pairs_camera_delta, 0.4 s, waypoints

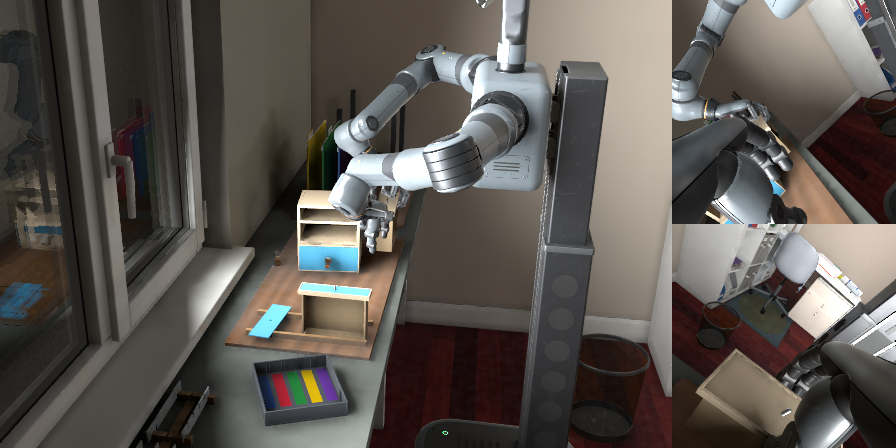R 144 -61 2288, -1 93 38, 99 7 -16, 51, tips 16 13 124, 27 80 125, 6 80 124, -13 42 57. L 96 37 1934, 9 80 59, -34 58 -74, 40, tips 16 -18 124, 26 -75 125, 6 -75 125, -13 -40 67. Base. Camera 967, 1 -93 -37

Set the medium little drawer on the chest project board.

R: position x=+10 y=+37 z=-87 rotation rx=-0.2 ry=+5.6 rz=+2.2 grip=-15 thumb thumb_x=+4 thumb_y=+39 thumb_z=-11 index index_x=-2 index_y=-21 index_z=-4 middle middle_x=+0 middle_y=-21 middle_z=-6 ring ring_x=+0 ring_y=-1 ring_z=+0 | L: position x=-4 y=+9 z=-21 rotation rx=-0.2 ry=+0.2 rz=-0.1 grip=+1 thumb thumb_x=+0 thumb_y=+0 thumb_z=+0 index index_x=+0 index_y=+0 index_z=+0 middle middle_x=+0 middle_y=+0 middle_z=+0 ring ring_x=+0 ring_y=+0 ring_z=+0 | base forward=+0 left=+0 turn_left=+0.0
